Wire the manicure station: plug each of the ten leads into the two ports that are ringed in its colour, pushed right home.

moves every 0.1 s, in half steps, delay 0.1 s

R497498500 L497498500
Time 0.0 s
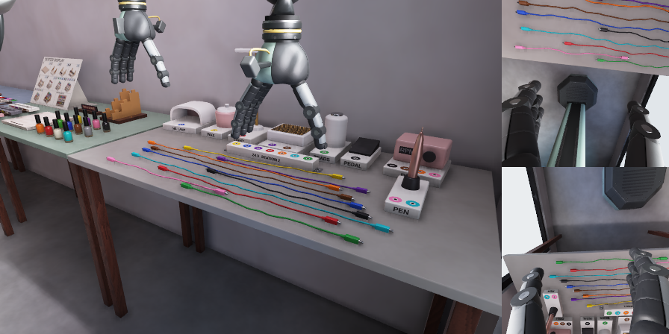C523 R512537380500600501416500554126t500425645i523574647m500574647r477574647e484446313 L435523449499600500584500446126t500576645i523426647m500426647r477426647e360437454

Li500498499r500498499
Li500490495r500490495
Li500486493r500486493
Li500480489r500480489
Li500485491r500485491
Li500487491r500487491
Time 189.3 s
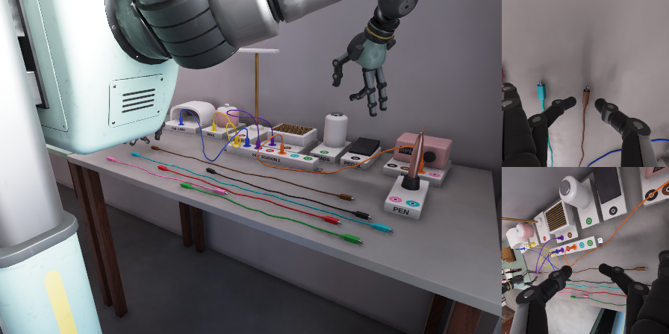C523 R565530456479584550564550442040t500470645i523602629m500528646r477603629e564465347 L411587530499600498557502582028t500524645i523399631m500478647r477397629e351485503

R530498469508484487500e503524476
R519498482503490493500e501510492
R510496490
R504498495
hold
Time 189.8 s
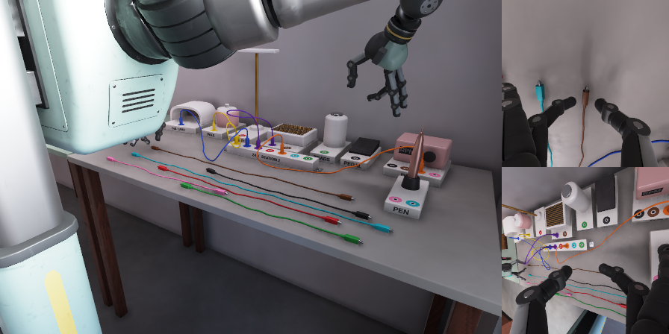C523 R572530450480583551574547452040t500470645i523602629m500528646r477603629e565470340 L411588530499600498557502582028t500524645i523399631m500478647r477397629e351486503

R498498497
hold
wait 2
R496498501 L497500500
hold
hold
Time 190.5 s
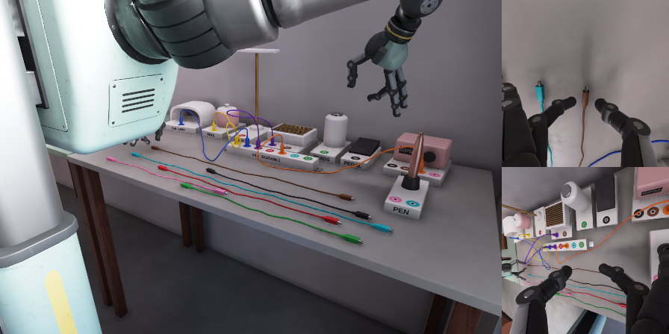C523 R571530450480583551574547452040t500470645i523602629m500528646r477603629e565470340 L411588530499600498557502582028t500524645i523399631m500478647r477397629e351486503

L497498500
R499498498
L499498498
L500502497t500497500i500498498m500504500
L500508497t500496500m500505500
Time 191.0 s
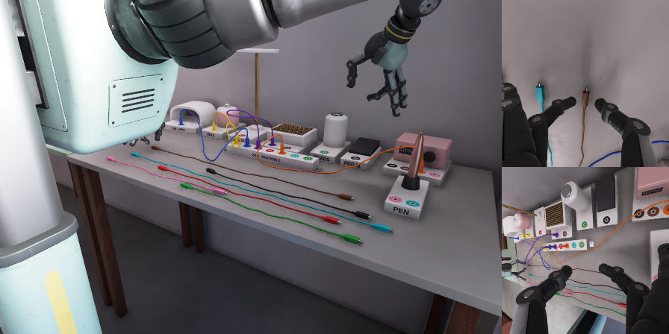C523 R571530450480583551574547452040t500470645i523602629m500528646r477603629e565470340 L411588530499600498557502582028t500524645i523399631m500478647r477397629e351486503

L500514497500502500500t500496500
L500516497t500499500m500502499
L499516498t500496499i500499499m500507498r500503502
L498518497t500498500i500497498m500501500r500501500
L498516497i500498498m500503499r500501500
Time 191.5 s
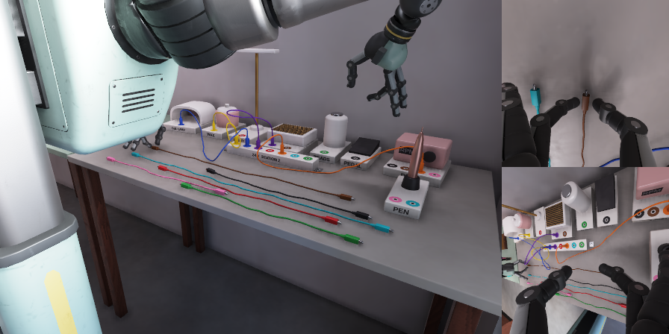C523 R571530450480583551574547452040t500470645i523602629m500528646r477603629e565470340 L411592530499600498558502581017t500519644i523400632m500485646r477399630e352487503

L499510498t500500501i500497497m500498501r500498499
L500504500t500500501r500499500
L499502498i500499499r500499500
hold
Lm500499500
hold
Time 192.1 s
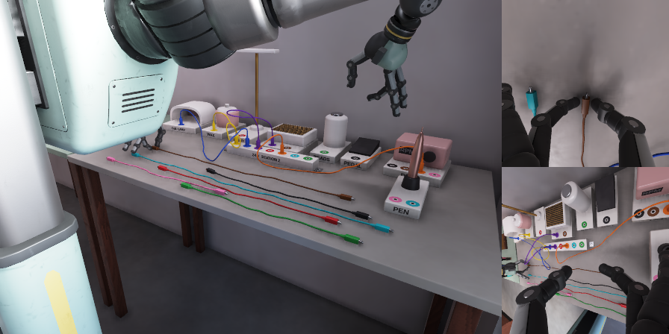C523 R571530450480583551574547452040t500470645i523602629m500528646r477603629e565470340 L411594530499600499558502581016t500517645i523398629m500484647r477398630e352488504

Lt500497500m500503500
Lt500496500m500505500
Lt500496500
Lt500495500m500505500
Lm500505500
Lt500498499m500504498
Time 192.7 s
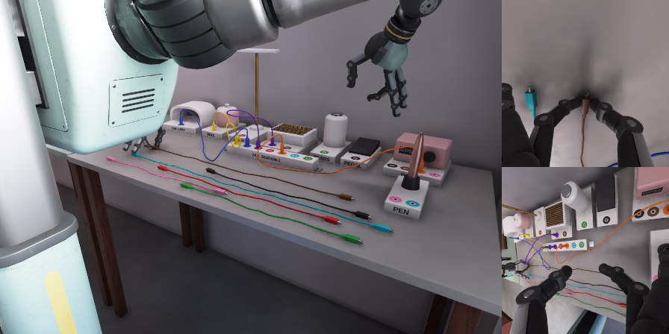C523 R572530450480583551574547452040t500470645i523602629m500528646r477603629e565470340 L411594530499600499558501581009t500515645i523398629m500488647r477398630e352488504

Lt500496498i500503503m500508496r500501501
Lt500492496i500506505m500512494r500505504
Lr500508507
Li500506505
Li500506505m500512495r500506505
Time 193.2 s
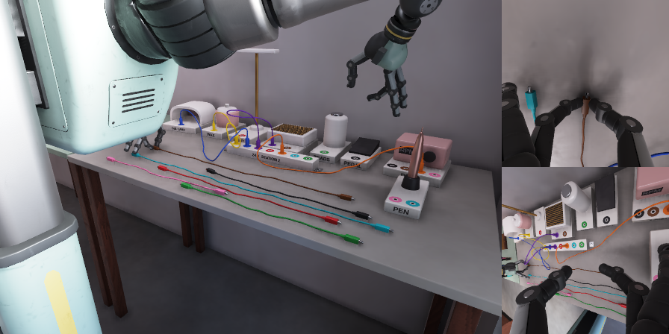C523 R572530450480583551574547452040t500470645i523602629m500528646r477603629e565470340 L411594530499600499558501581007t500514644i523402633m500490646r477402633e352488504

Li500507505r500507505
Li500507505r500505503
R486506508 L498492497
R466520524 L498476497i500505503
R452528536501502502500 L505456494499502498500
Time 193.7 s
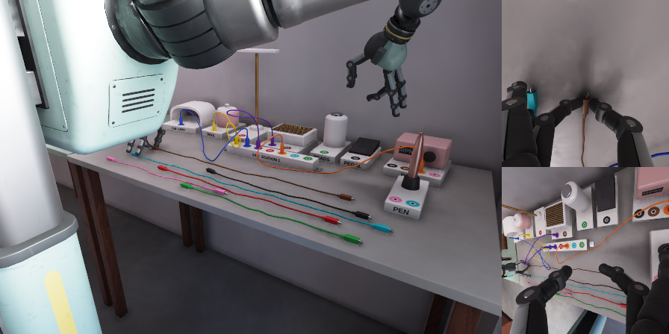C523 R571530451480583551574547452040t500470645i523602629m500528646r477603629e565470340 L411594530499600498558502581007t500514644i523411640m500490646r477413642e352488503

R447532540 L513438484497504495500
R457526530 L530430467495508489500t500492497i500503501r500496497e488472494
R471516518 L552426449491512484500
R486506508 L566430434490512482500i500503502
R493504500 L573436427489512481500i500505502
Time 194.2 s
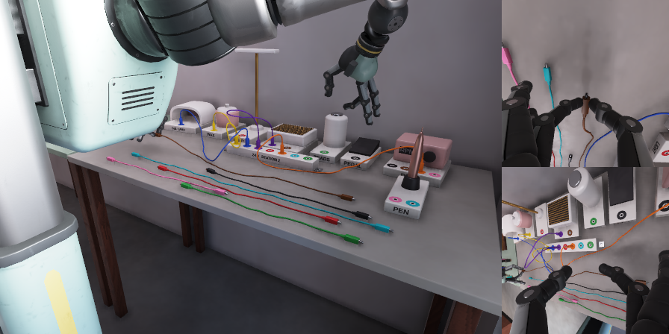C523 R559537460480583552573548451040t500470645i523602629m500528646r477603629e566470347 L418578523506600494563500578007t500514644i523416643m500490646r477416643e349482502

L574442428489514481500
L574444428489514481500i500502501
L576444424491512480500i500502501e518484505
L576444424491512480500e521482505
L576446427491514480500e523490508
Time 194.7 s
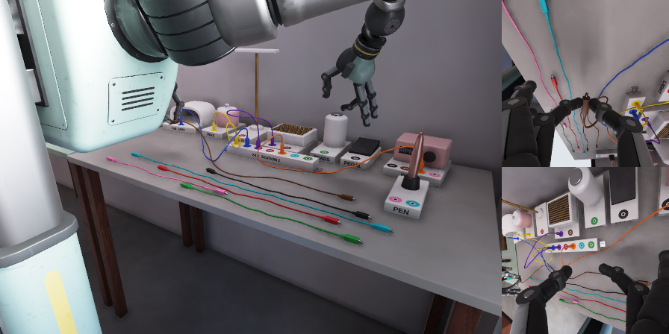C523 R559538460479583552573548451040t500470645i523602629m500528646r477603629e566470347 L439562504523596484571495570007t500514644i523421645m500490646r477416643e352479502

L579448428492514479500e529490509
L583456430492512479500e535492512
L587462432491512477500e541498513
L589470432492512479500
R499498498 L595474433494510477500
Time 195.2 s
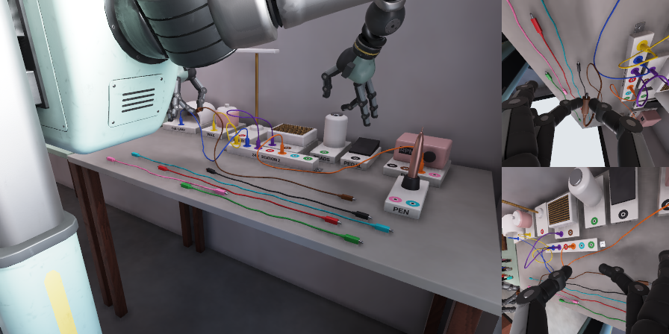C523 R559538460479583552573548451040t500470645i523602629m500528646r477603629e566471347 L464548483540588473577484562007t500514644i523422645m500490646r477416643e364476506

L598482438494510477500
L600486440494510475500e571514511
L601490446494510475500
L605492458496510476500
L610498472496508476500
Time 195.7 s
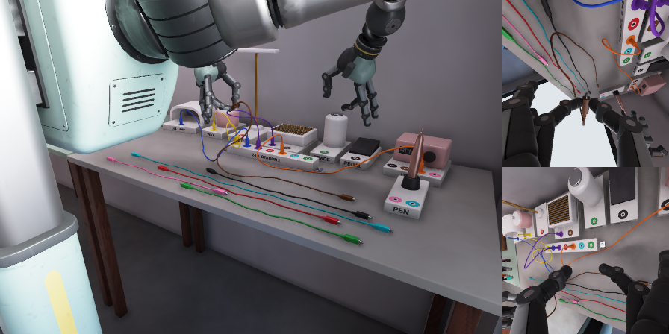C523 R559538460479583552573548451040t500470645i523602629m500528646r477603629e566471347 L490544468552578465578472555007t500514644i523422645m500490646r477416643e379479509

L614502488496508476500
L613508508497508475500
L612514524497508475500e575536492
L611518532497506475500
L611518532499506474500
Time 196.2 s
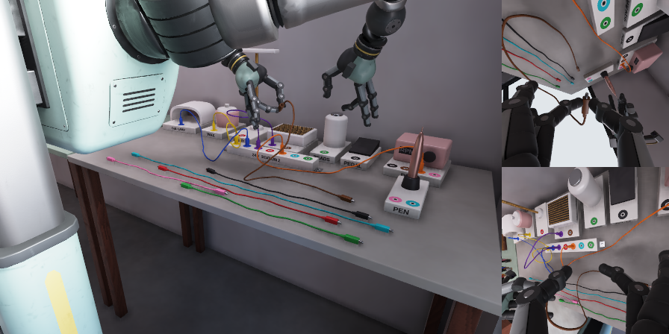C523 R559538460479583552573548451040t500470645i523602629m500528646r477603629e566470347 L525546467565562456575457550007t500514644i523422645m500490646r477416643e405490507

L599518523498506477500
L585514509499504481500
L565510498499502484500
L545506488501500487500
L526504489
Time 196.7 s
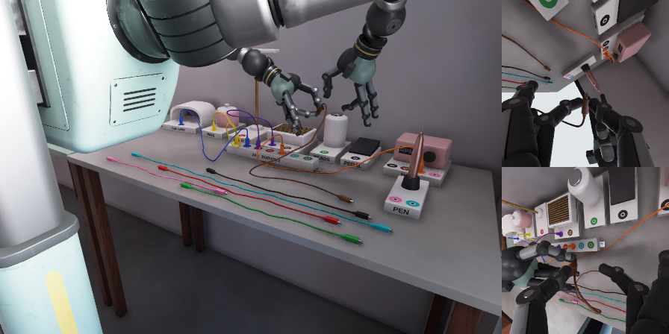C523 R559538460479583552573548451040t500470645i523602629m500528646r477603629e566470347 L547550470572550452569445547007t500514644i523422645m500490646r477416643e419498502

L513500491500500497500
L505500494
hold
hold
hold
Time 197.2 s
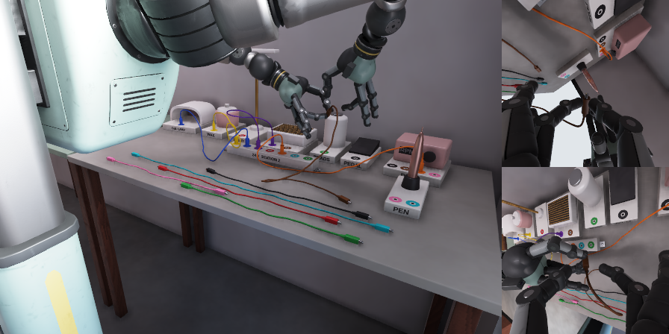C523 R559538460479583552573548452040t500470645i523602629m500528646r477603629e566470347 L552550468573548452568443547007t500514644i523422645m500490646r477416643e423499500

hold
hold
L496498501
hold
hold
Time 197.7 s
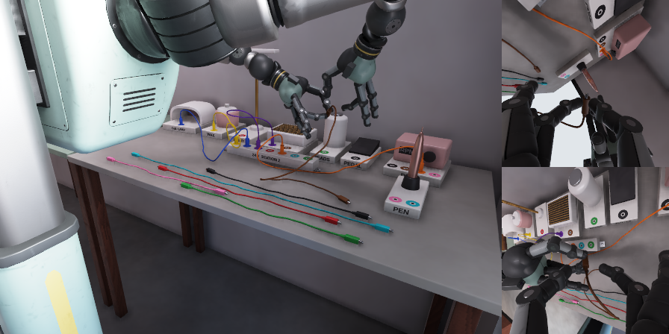C523 R559538460479583552573548452040t500470645i523602629m500528646r477603629e566470347 L552550468573548452568443547007t500514644i523422645m500490646r477416643e423499500

hold
hold
hold
hold
hold
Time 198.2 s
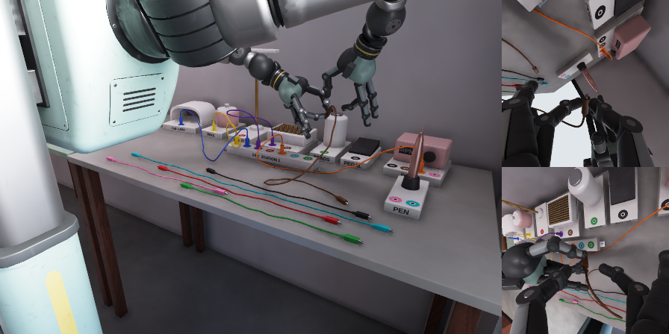C523 R559538460479583552573548452040t500470645i523602629m500528646r477603629e566470347 L552550468573548452568443547007t500514644i523422645m500490646r477416643e423499500

hold
hold
hold
hold
R494506502t500503500m500497500
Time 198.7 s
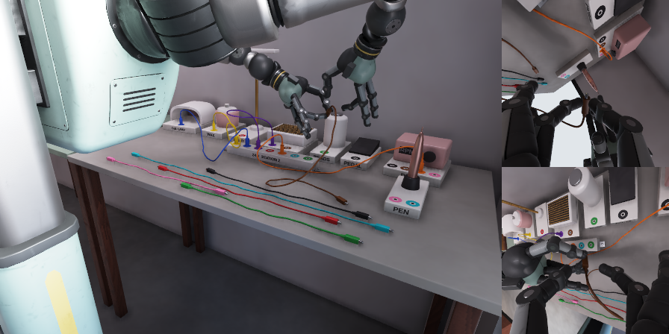C523 R559538460479583552573548452040t500470645i523602629m500528646r477603629e566470347 L552550468573548452568443547007t500514644i523422645m500490646r477416643e423499500

R491516504503500500500t500505500m500495500
R489520505506500501500t500505500
R489520505506500501500t500505500m500495500
R487520506t500505500m500495500
R489520508t500505500
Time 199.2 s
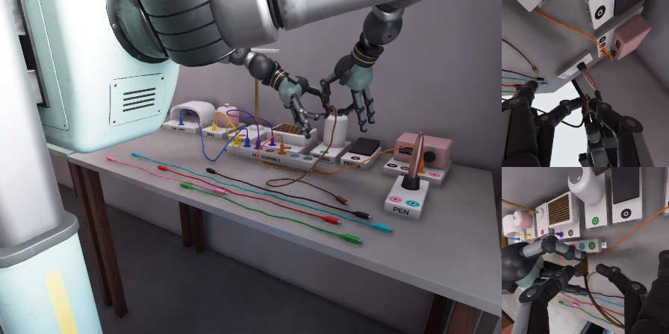C523 R557543462479581554573550453029t500476645i523602629m500523646r477603629e567473347 L552550468573548452568443547007t500514644i523422645m500490646r477416643e423499500

R490514507t500505500m500495500
R492506503t500505500m500496500
Rt500505500m500495500
Rt500505500m500495500
R497498500t500505500m500495500
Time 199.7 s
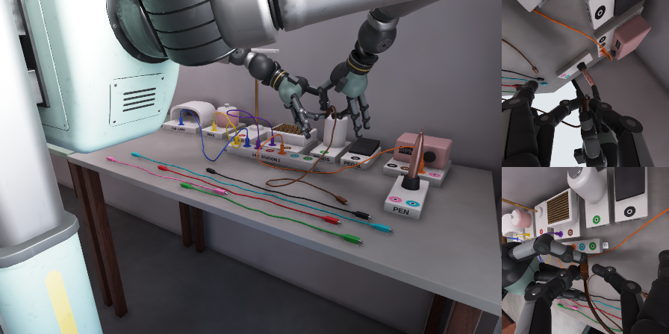C523 R556546463479581554573550453016t500482645i523602629m500516646r477603629e567474348 L552550468573548452568443547007t500514644i523422645m500490646r477416643e423499500

Rt500505500m500495500
Rt500505500m500495500
Rt500501500m500499500
Rt500516492i500498502m500476487r500497503
Rt500530481i500496503m500457468r500494505
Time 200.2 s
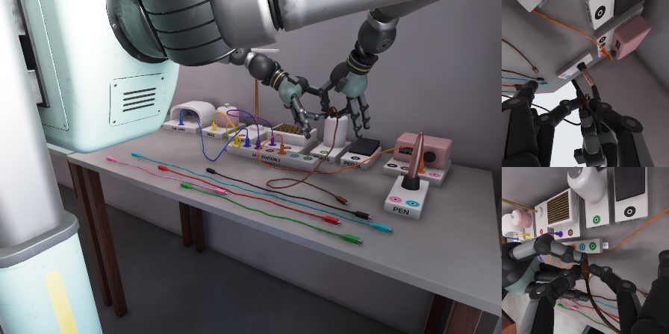C523 R556546463479581554573550453009t500486645i523602629m500513647r477603629e567474349 L552551468573548452568443547007t500514644i523422645m500490646r477416643e423499500

Rt500539471i500494505m500448451
Ri500494505m500449452r500494505 L496498501
Rt500537473i500494505r500494505
Ri500493505r500493505 Lm500511496
Rt500536474i500493504r500493505
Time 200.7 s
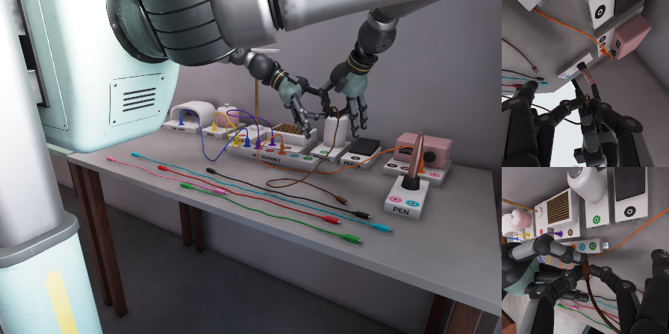C523 R556546463479581554573550453004t500489643i523596635m500511645r477596635e567474349 L552550468573548452568443547007t500514644i523422645m500490646r477416643e423499500

Ri500493504m500448452
Ri500493504r500495503
Lt500494498m500508497r500496498
Ri500495503 Lt500498499m500503499r500499499
Ri500495503r500497502 Lt500501500m500499500r500501500
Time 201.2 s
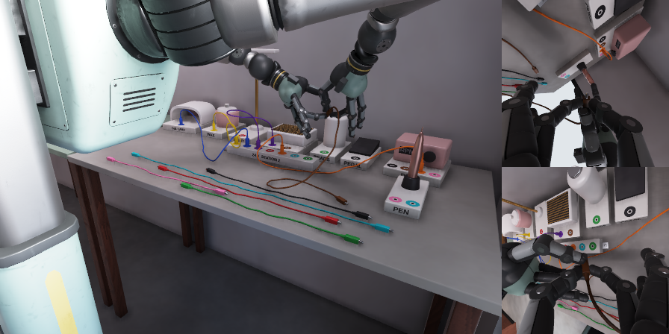C523 R556546463479581554573550453004t500489643i523586641m500511646r477587641e567474349 L552550468573548452568443547007t500514644i523422645m500490646r477416643e423499500

Lr500501501
Ri500495503m500448451r500497501 Lt500501500m500499500
Ri500496502r500499500 Lt500501500
Lt500504500i500495498m500496500r500498499
Rr500497501 Lt500508500i500489494m500492500r500492495
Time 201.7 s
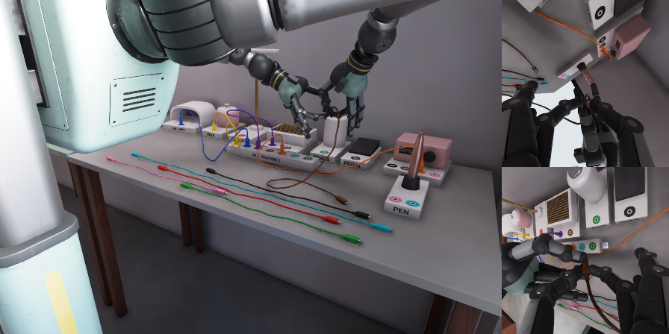C523 R556546463479581554573550453004t500489643i523579645m500511645r477583643e567474349 L552550468573548452568443547011t500516645i523422645m500488647r477416643e423499500

Lt500511500i500486492m500489500r500488491
Lt500512500i500487492m500488500r500491494
Rr500497501 Li500487491m500491500r500489491
Lt500505500i500489492m500494500
Lt500502500r500494495
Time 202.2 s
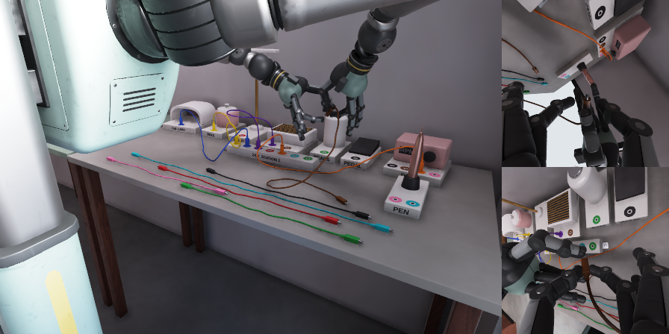C523 R556546463479581554573550453004t500489643i523578645m500511645r477579644e567474349 L552550468573548452568443547037t500529645i523404635m500474647r477403634e423499500

Li500496496r500496496
hold
Li500497497
R499498498 L496496501
R501496494 L487492506i500496496
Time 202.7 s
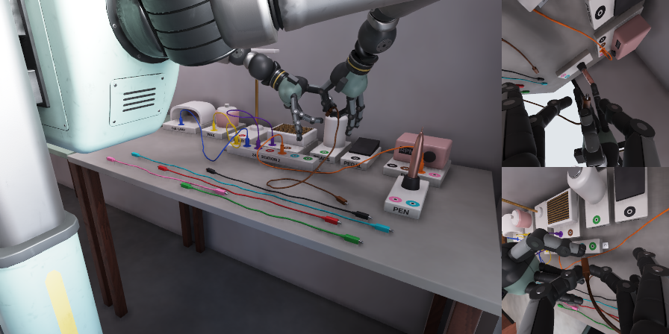C523 R556546463479581554573550453004t500489643i523578645m500511645r477578645e567474348 L552550468573548452568443547040t500530645i523401632m500472647r477398629e423499500

R505492489501502502500 L478484513i500496496
R511488485496514508500 L468472525
R520486483489532515500 L465460534
R530484491482552523500e498488511 L472448544
R540486498478566528500e499486523 L476442549
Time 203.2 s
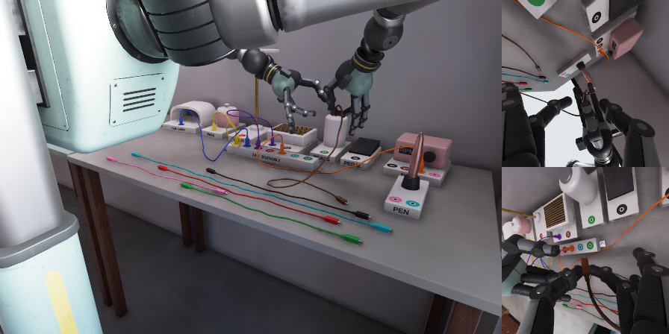C523 R559544460480582554563553444004t500489643i523578645m500511645r477578645e567474346 L546545473574548452568443547040t500530645i523400632m500472647r477398629e417496503

R543488506479572529500e499486530 L457442547507502500500
R544492511481576528500e499486537 L428446543516504499500
R542490515482578527500 L402464537526506499500
R541490517484578526500 L385488534532508500500e405450515
R540494518487578526500 L383502531534510500500
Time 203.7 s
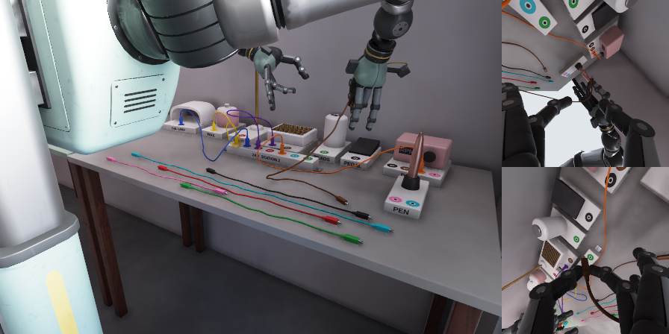C523 R572542462491587548497548412004t500489643i523578645m500511645r477578645e566471353 L531532485573553456568438538040t500530645i523400632m500472647r477398629e402485508

R544496521488582525500 L381506532537510501500
R543496519490580524500 L381506529536510502500
R541496517492580523500 L381506532534512503500
R544500513495582521500 L381504532534514503500
R544502511497584520500e495502545 L383506531535512505500
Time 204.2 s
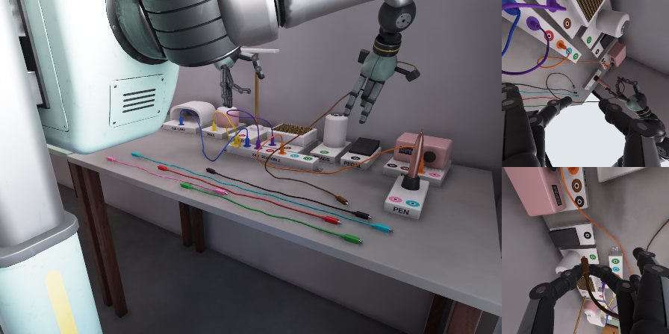C523 R584541467502591541428530437004t500489643i523578645m500511645r477578645e566470364 L499533494569565469571430510040t500530645i523400632m500472647r477398629e374476508

R545508505498584518500e494502541 L381506529535512505500
R543510499501582516500e496506532 L383504531533514506500
R540518491504584517500 L381506532535514508500
R537520486506582515500 L384506530533514509500e418502463
R534524479508582514500 L384506530533514509500e420510459
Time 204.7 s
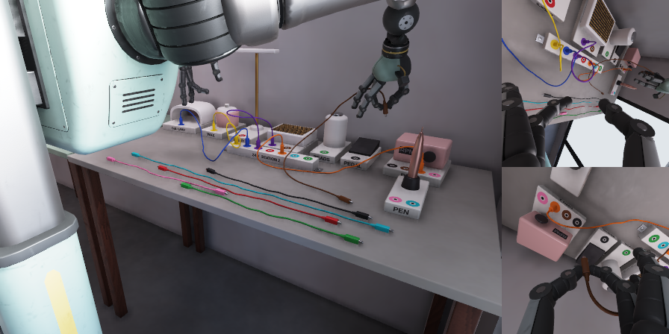C523 R596544468515593534401513508004t500489643i523578645m500511645r477578645e565472372 L467535503563576484573435479040t500530645i523400632m500472647r477398629e348474500

R527526476510580510500 L387504530530514508500e426520457
R523532474510570508500 L399504527527514508500
R522534475510558508500 L419504520523512508500
R519538479506540505500 L443504516516508506500
R517544483505526504500 L459500511511504505500
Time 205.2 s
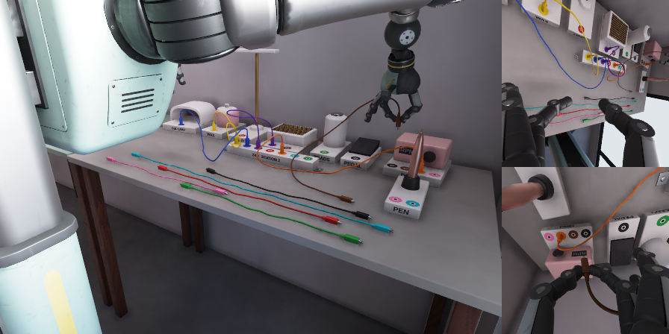C523 R604552462526593527428500569004t500489643i523578645m500511645r477578645e567478371 L439537511557582497572448454040t500530645i523400632m500472647r477398629e328480488

R512544486503514500500 L475500506
R509546489 L484500501
R505548494
R505546497
R507546500
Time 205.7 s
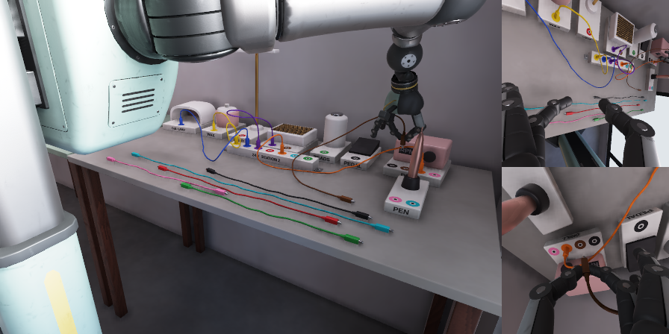C523 R608565459528592525437498578004t500489643i523578645m500511645r477578645e567484371 L433538513555583500572452450040t500530645i523400632m500472647r477398629e324483485

R512544504e497516517
R515534507e496512522 L499498498
R516524509e496514522
R513514505e495508518
R511508505
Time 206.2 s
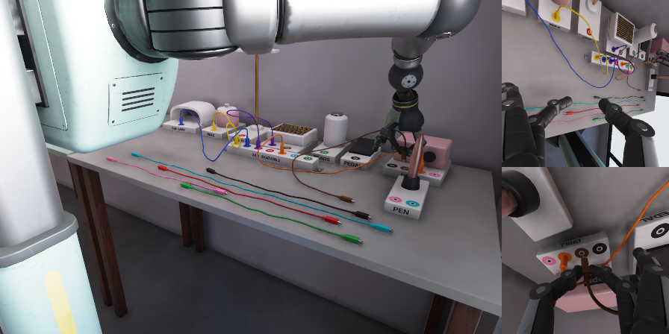C523 R612576461528593525437498578004t500489643i523578645m500511645r477578645e567489375 L433538513555583500572452450040t500530645i523400632m500472647r477398629e324482485

R507502503
R504498502
hold
hold
hold
